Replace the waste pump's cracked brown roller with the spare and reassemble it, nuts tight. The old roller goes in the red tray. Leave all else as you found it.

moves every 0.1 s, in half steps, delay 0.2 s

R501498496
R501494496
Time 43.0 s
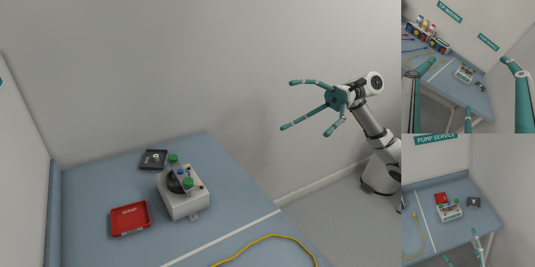C535 R570583400412513455454492588175t500404700i583548700m417548700e685642407

R501482496e497490495
R503466496e495476495
R503450496e495460495
R503440496e496450501
R501432496502500500500e495444507
R498436498e497444504
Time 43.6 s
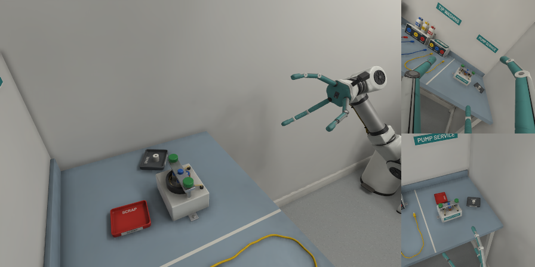C535 R571577400412513455454492588175t500404700i583548700m417548700e684638407

R501438496e500444502
R501446496e503448494
R501446496e503448494
R498444498e503448496
R498444498e503446496
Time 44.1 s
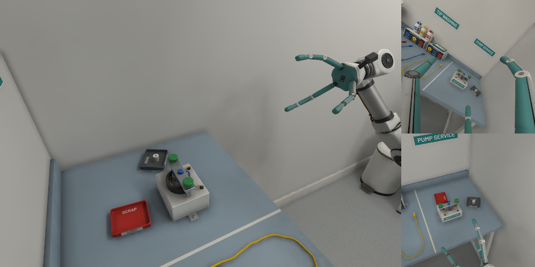C535 R571564400412513455454491588175t500404700i583548700m417548700e683626409

R500444498e503446496
R500446498e503448494
R501446496e505448495
R499446496e505448495
R499452496e507448491
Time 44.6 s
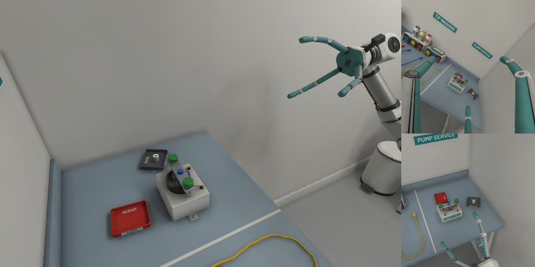C535 R571553400412513455454491588175t500404700i583548700m417548700e683615408

R500462498e508456485
R500478498e508472485
R501490496498500500500
R501496496
hold
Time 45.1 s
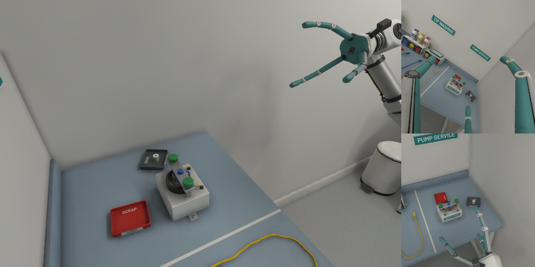C535 R570545400412513455454491588175t500404700i583548700m417548700e684604407

hold
B503500502
B513498509
B529495520
B544493529
B551493534
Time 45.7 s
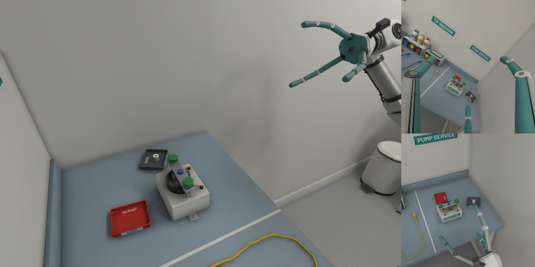C535 R569545400412513454453491588175t500404700i583548700m417548700e682604408

B549493533
B540495527
B525497517
hold
hold
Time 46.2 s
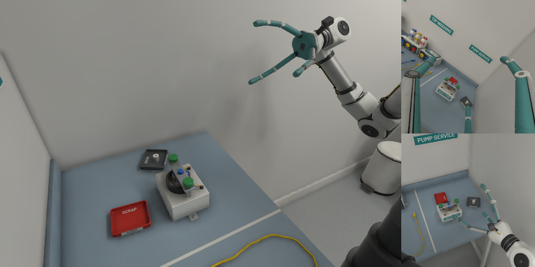C535 R540545408418513445444492582175t500404700i583548700m417548700e653604427

hold
hold
hold
hold
hold
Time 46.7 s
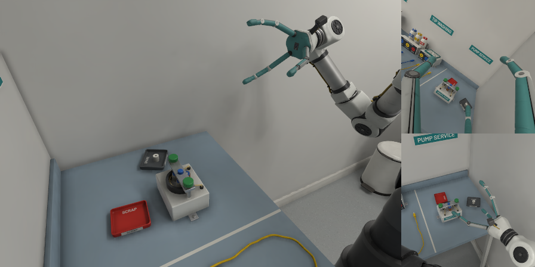C535 R538545407418513444443492582175t500404700i583548700m417548700e650604428

hold
hold
hold
R491504493492500489500t500502500i498499500m502499500
R480510487483500477500t500508500i493496500m507496500
R470514484477500466500t500512500i490494500m510494500
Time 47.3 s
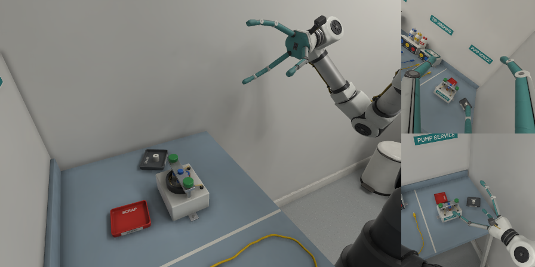C535 R538545408418513444443492582175t500404700i583548700m417548700e650604428

R466516483475500462500t500511500i490495500m510495500
R466516483473502460500t500511500i491495500m509495500
R466516483473504460500t500511500i491495500m509495500
R468516483475506460500t500511500i491494500m509494500
R468514483475506460500t500511500i491494500m509494500
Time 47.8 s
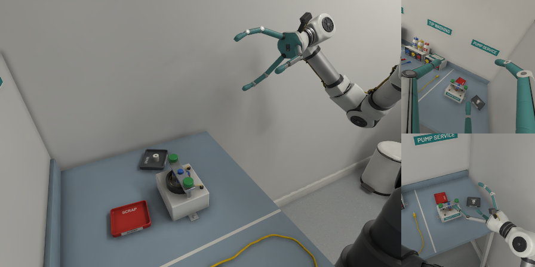C535 R532549405422522441444517581149t500419700i570541700m430541700e648599437

R468514481478508458500t500511500i491494500m509494500
R468514483478508458500t500511500i490495500m510495500
R468514483478510458500t500511500i490495500m510495500
R470514484478512458500t500511500i490495500m510495500
R470514482478512458500t500511500i490494500m510494500
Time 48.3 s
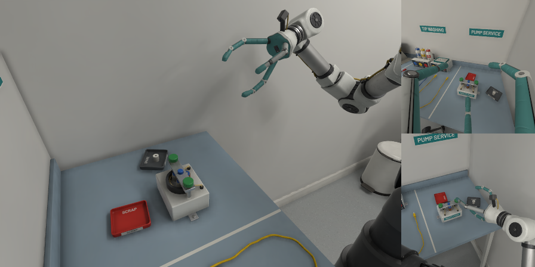C535 R526553402428534440457547577113t500438700i555531700m445531700e642590448

R470514484479514461500t500512500i490494500m510494500
R470512484479514461500t500512500i490494500m510494500
R470512484480516459500t500512500i490494500m510494500e455476520
R470512484482518459500t500512500i490494500m510494500e451478517
R470512484482518459500t500512500i489494500m511494500
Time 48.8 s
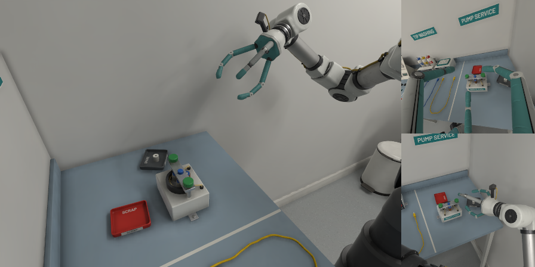C535 R519558399434544439482569570076t500457700i539523700m461523700e634582456

R472512482484520459500t500506500i489494500m511494500
R472510484483520461500t500506500i495497500m505497500
R474510484483522461500t500502499i499499499m501499499
R474510484483522461500t500512497i489493496m511493496
R474510484486524460500t500501500i498499500m502499500
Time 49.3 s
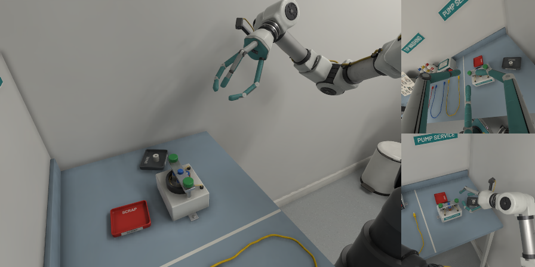C535 R513561397441555441513579560043t500472700i524514700m476514700e622577459

R474510484485524462500t500507499i490494498m510494498
R472510484487526462500t500495502i504503502m496503502
R474512484487528462500
R474510484489528462500t500495501
R476510484489528462500
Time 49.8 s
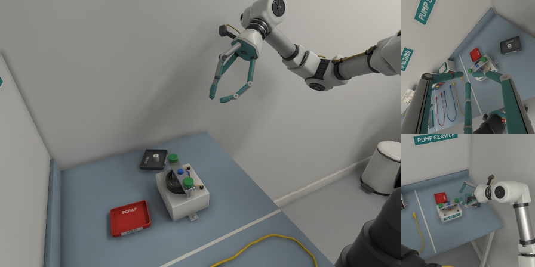C535 R508564395448563443542577547026t500480698i516509698m484509698e610573460

R476508484489530464500i501500500m499500500
R476508486491530464500
R478510487491532464500
R478510487493532465500e452488485
R478510485493534465500
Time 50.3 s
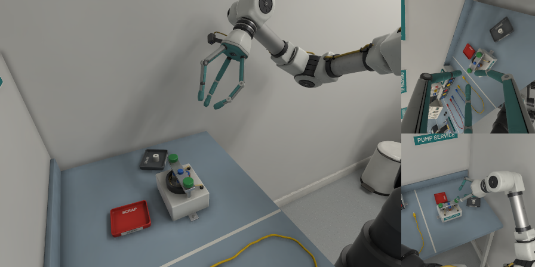C535 R503568392456573448572564527038t500475700i522513699m478513699e599570458

R478510485495534467500
R478510485495534467500
R478510487497534467500
R478508487496536469500
R480510487498536469500
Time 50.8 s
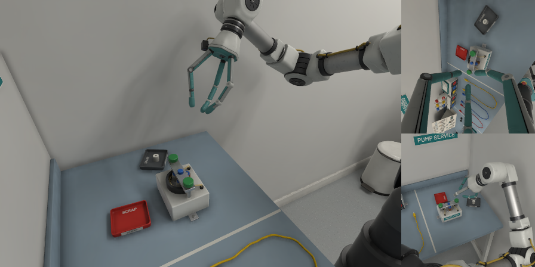C535 R498571390463580453590543504038t500475700i522513699m478513699e588567455

R480508485498538469500
R480508485500538470500e461472488
R480508485500538472500e468464495
R482508487502540472500e470466496
R482510487502540474500e471466494
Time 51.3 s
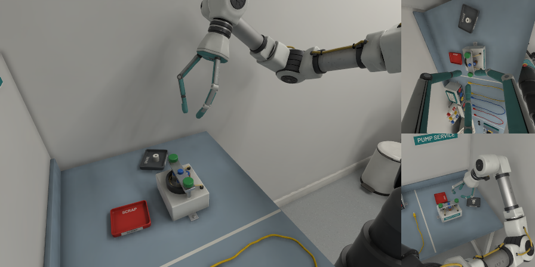C535 R494574388471587460595521478038t500475700i522513699m478513699e578562451

R482510487502540474500e472462496
R482510487504540474500e471462494
R482508487503542476500e471458494
R484508488505542477500e471458492
R484508488505542479500e471464488
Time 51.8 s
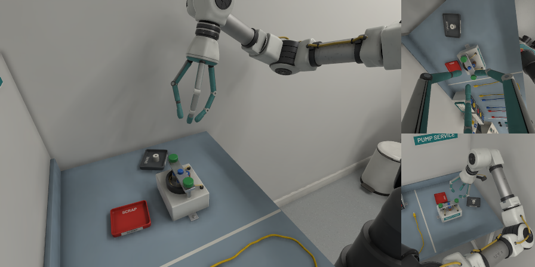C535 R490577387479592468587503451038t500475700i522513699m478513699e571554450

R484508488507542479500e470466484
R484510488507544481500e472462486
R484508488509544481500e472462484
R484508488509544483500e474470482
R486508488509544483500e474464482
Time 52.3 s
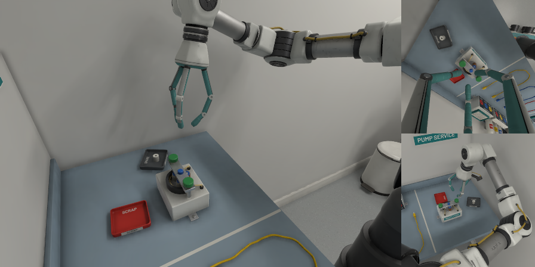C535 R487580385486596477567492426038t500475700i522513699m478513699e564546447

R484510488510544485500e473464480
R486510488510544485500e471468476
R486510488512544486500e471466474
R486508488512546488500e475464476
R485508490514546490500e475468474
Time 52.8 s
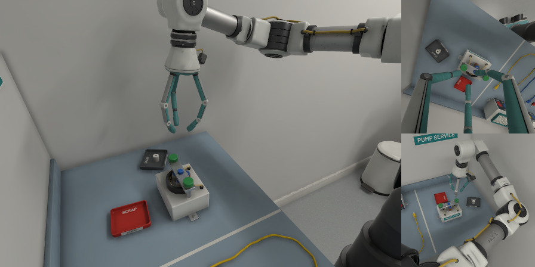C535 R484582384492599486542491410038t500475700i522513699m478513699e558538442

R487508490514546490500e476472472
R487508490513542492500e476464472
R493506491509530493500e484472482
hold
hold
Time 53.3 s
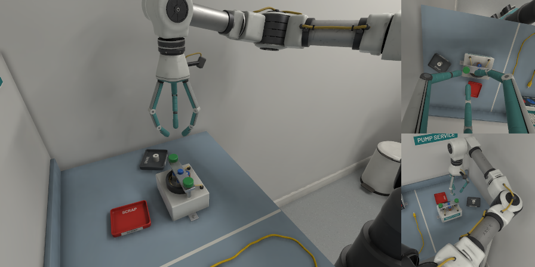C535 R481585383499600498506498400038t500475700i522513699m478513699e552531436

hold
R500498498
hold
hold
hold
hold
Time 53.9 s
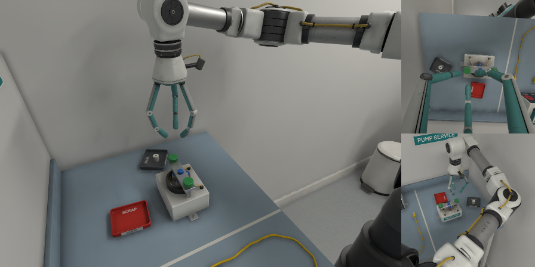C535 R480585383500600500499500400038t500475700i522513699m478513699e551529435

hold
R503496494
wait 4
R498510498502508500500
R496524497502520500500
R492538497500532500500
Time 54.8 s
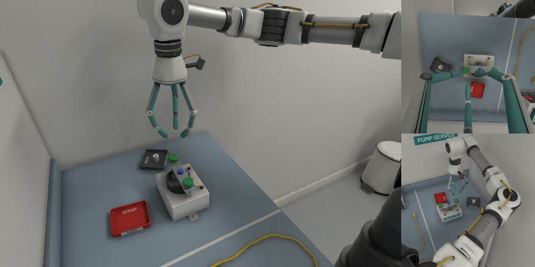C535 R480585383500600500499500400038t500475700i522513699m478513699e551529435

R492544497500540500500
R494546497500546500500
R496548497500548500500
R496546497500548502500
R496546497500546502500
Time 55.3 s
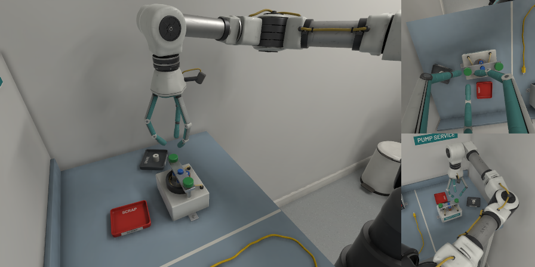C535 R479593383500600500473500404038t500475700i522513699m478513699e550533434

R498546498502542500500
R500544498502536500500
R503540496500522500500
R502532498
hold
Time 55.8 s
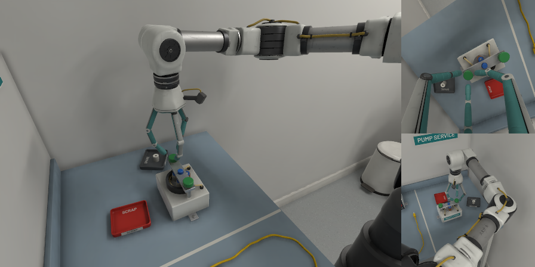C535 R478604383500600501445501416038t500475700i522513699m478513699e551538433

R500508498
hold
hold
hold
hold
hold
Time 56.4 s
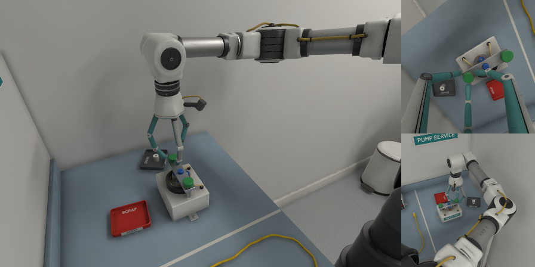C535 R478607383500600500443500418038t500475700i522513699m478513699e551541433

Rt500505500i496498500m504498500
hold
R501498496500494500500t500505500i496498500m504498500
R501498496500488500500t500505500i496498500m504498500
R501498496500478500500t500505500i496498500m504498500
R501498496502466500500t500501500i496497500m501500500
R501498496502448500500t500504499i497498499m504498499
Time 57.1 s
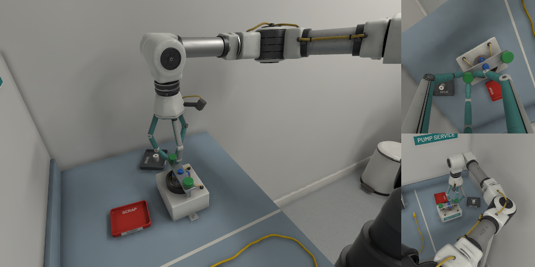C535 R478607383500600500447500415026t500481700i517510700m483510700e551541433

R501498496502428500500t500509497i491494496m511494496
R500498498500402500500t500514495i486491494m516491494
R500498498500382500500
R500496498500368500500i487490495
R501496496500362500500
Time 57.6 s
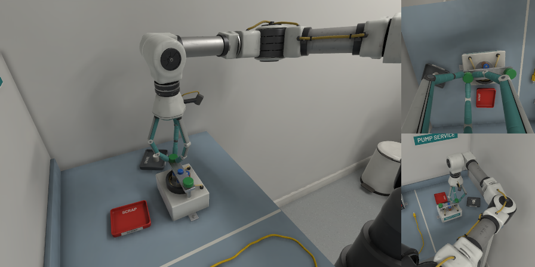C535 R478607383500600500493500400022t500483699i514510699m484509699e551539433

R501498496500358500500m516491494
R501498496500358500500t500513496i486489494
R503498496500358500500
R503498496502358500500m516491494
R503498496502358500500i485489494
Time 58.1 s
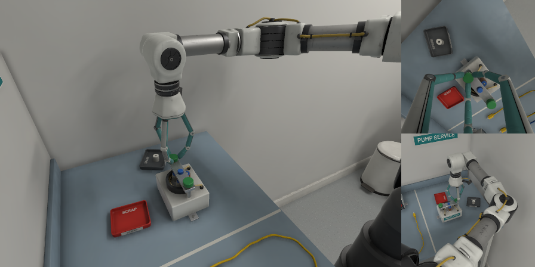C535 R478607383500600500581500441022t500483699i515509699m485509699e551537434

R503498496502358500500
R503498496500358500500
R503498496500360498500
R503498496500360498500
R503498496500358500500
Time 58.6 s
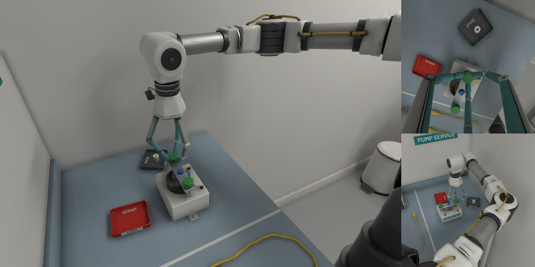C535 R478607383500600500592500539022t500483699i515509699m485509699e551535434

R503498496500358500500
R503498496500358500500
R503498496500358500500i485488494
R503498496500358500500
R502498498500360500500
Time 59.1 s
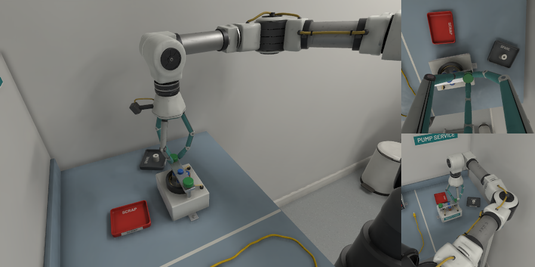C535 R478607383500600500524500597022t500483699i515509699m485509699e551534434

R502498498502360500500
R502500498502360500500
R502500498502358500500
R500500498500358498500
R500500498500362498500
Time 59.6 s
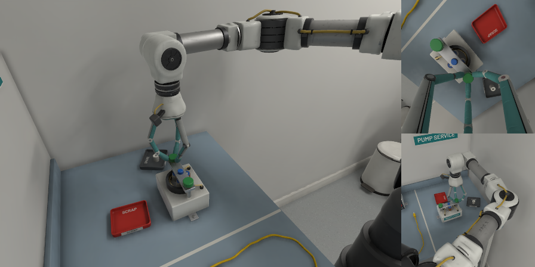C535 R478607383499600500422499563022t500483699i515509699m485509699e551532434

R500500498500376498500
R502500498500398500500
R502500498500436500500
R500500498500468500500
hold
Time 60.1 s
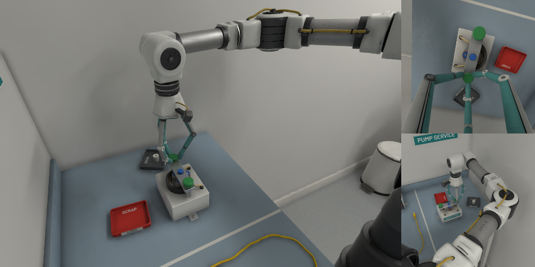C535 R478607383500600500402500478022t500483699i515509699m485509699e550531434

hold
hold
R501500496502518500500t500510497i489491496m512492496
R501500496502540500500t500503499i496497499m504497499
R501500496500576500500t500499500i500501500m499500500
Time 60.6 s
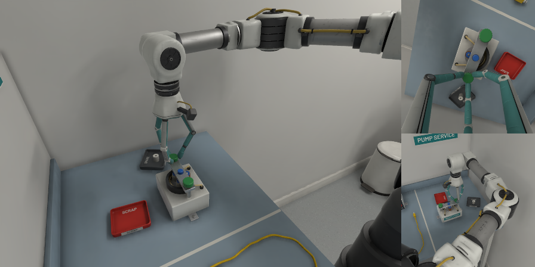C535 R478607383500600500405500470022t500483699i515509699m485509699e550531434

R502500498500604502500t500499500i501501500m499500500
R502500498500624502500t500499500i502501500m498501500
R500498498500632502500t500498500i502501500
R501498496500634500500t500497500i501502500m498501500
R501498496500634500500
